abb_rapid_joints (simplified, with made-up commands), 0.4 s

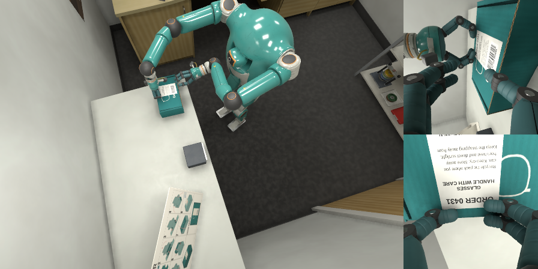R joints 89 41 -62 59 83 -94 -31, 607 -190 85, 0 0 -100, 40 92 0, 32, tips 0 -25 130, 12 24 130, -12 25 130. L joints 95 17 -91 112 4 -96 104, 475 -133 139, 93 -27 -26, -25 10 -96, 38, tips 0 28 146, 12 -27 147, -12 -27 147. Torso joints 470. Base. Camera 737 462 1145, -17 -24 -96, -80 60 -1
T_ROB_R: MoveAbsJ [89.5,41.3,-62.3,59.1,82.6,-94.0,-31.0], v10, fine, tool0;
T_ROB_R: g_MoveTo 32.5;
T_ROB_R: Set_thumb [0.0,-25.1,129.6];
T_ROB_R: Set_index [11.5,24.3,130.5];
T_ROB_R: Set_middle [-11.5,24.6,130.4];
T_ROB_L: MoveAbsJ [95.1,17.4,-90.6,112.2,4.3,-95.6,104.0], v10, fine, tool0;
T_ROB_L: g_MoveTo 37.8;
T_ROB_L: Set_thumb [0.0,28.2,145.5];
T_ROB_L: Set_index [11.5,-26.7,146.6];
T_ROB_L: Set_middle [-11.5,-26.6,147.1];
Set_torso [470.2];
Set_base [0.0,0.0,0.0];

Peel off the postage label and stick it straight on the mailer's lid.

T_ROB_R: MoveAbsJ [89.5,41.1,-62.6,58.9,82.4,-94.0,-31.0], v20, fine, tool0;
T_ROB_R: g_MoveTo 40.4;
T_ROB_R: Set_thumb [0.0,-28.2,130.6];
T_ROB_R: Set_index [11.5,31.1,133.5];
T_ROB_R: Set_middle [-11.5,28.1,132.5];
T_ROB_L: MoveAbsJ [95.3,31.5,-91.9,122.2,3.4,-91.8,104.7], v200, fine, tool0;
T_ROB_L: g_MoveTo 52.8;
T_ROB_L: Set_thumb [0.0,35.5,145.5];
T_ROB_L: Set_index [11.5,-34.9,146.6];
T_ROB_L: Set_middle [-11.5,-34.9,147.1];
Set_torso [468.6];
Set_base [0.2,0.1,0.0];
